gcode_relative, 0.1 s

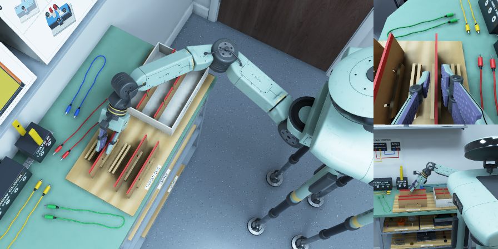R 807 328 96, 4 65 -76, 100 -6 0, 20. Base. Camera 414 674 1489, 11 -36 -93, -91 -41 5

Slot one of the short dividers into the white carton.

G91 G1 X-0.8 Y-0.1 Z-0.8
